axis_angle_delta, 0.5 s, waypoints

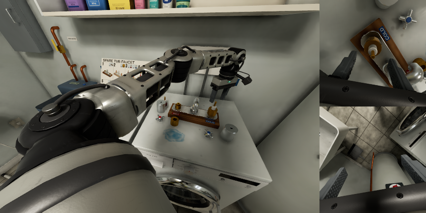R 358 -310 420, 0 0 -100, 0 100 0, 110. L 614 279 160, -1 0 -100, -97 24 1, 63. Base. Head 55 38. Camera 90 71 474, 46 64 -61, 82 -58 0

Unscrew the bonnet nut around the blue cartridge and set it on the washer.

right position: 0.0 0.0 0.0
left position: 0.0 0.0 -7.6; rotation: 0.35 -0.57 0.74 0.1
base: 0.0 0.0 0.0
